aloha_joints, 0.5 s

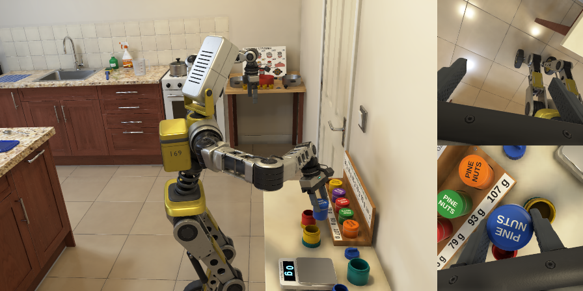R joints 103 64 -108 117 -108 86 -75, 431 -322 138, 22 -26 -94, -76 -65 0, 52. L joints 0 123 19 108 127 -96 25, 333 362 351, 0 0 -100, 0 -100 0, 110. Torso joints 417. Base. Camera -52 -1447 920, 10 91 -41, 99 -14 -6
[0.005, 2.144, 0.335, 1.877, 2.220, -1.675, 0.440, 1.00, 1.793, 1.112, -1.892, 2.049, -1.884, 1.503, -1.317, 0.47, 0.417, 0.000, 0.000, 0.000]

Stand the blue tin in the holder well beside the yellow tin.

[0.005, 2.143, 0.334, 1.878, 2.219, -1.674, 0.440, 1.00, 1.777, 0.774, -1.843, 1.862, -1.826, 1.402, -1.556, 0.38, 0.417, 0.000, 0.000, 0.000]
